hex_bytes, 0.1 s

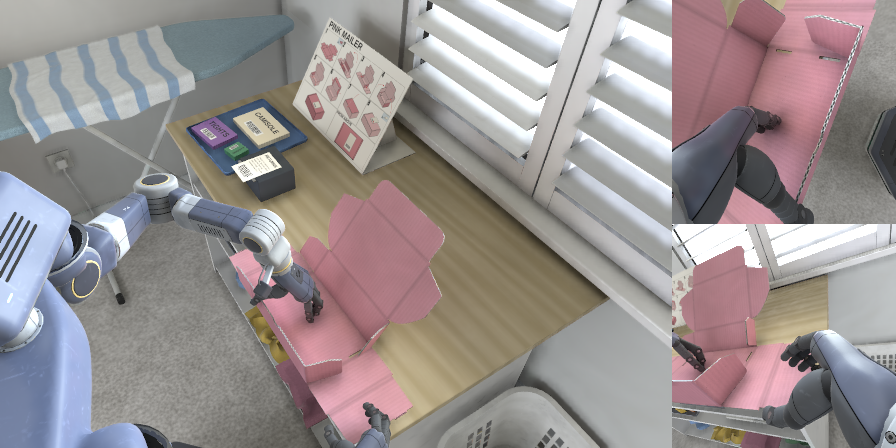R 17 970 426, -31 53 79, 89 -11 43, 65, tips 15 8 125, 21 88 126, 4 88 125, -12 87 122, -28 90 109. L -122 975 678, -39 92 3, -92 -39 4, 96, tips 15 19 119, 21 -112 121, 4 -113 121, -12 -114 118, -28 -111 97. Base. Camera 1773, -1 72 69, 100 1 0

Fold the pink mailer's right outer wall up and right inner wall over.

77479678379D88B83469A800800800800800800800800800800800800800800800800800800800800800000800800800800800800800800800800800800800800800800800800
